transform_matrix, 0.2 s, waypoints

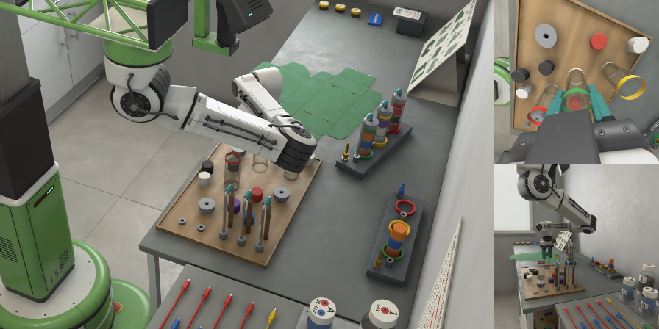R 471 432 936, 0 0 -100, 87 50 0, 46. Base. Camera 939 -975 2121, -26 71 -65, 92 38 6
matrix: -0.499 0.866 0.005 0.471 0.866 0.499 0.001 0.432 -0.002 0.005 -1.000 0.936; gripper: 0.046
base: 0.000 0.000 0.000

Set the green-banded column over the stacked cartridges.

matrix: -0.506 0.863 -0.003 0.520 0.863 0.506 -0.004 0.403 -0.002 -0.004 -1.000 0.961; gripper: 0.041
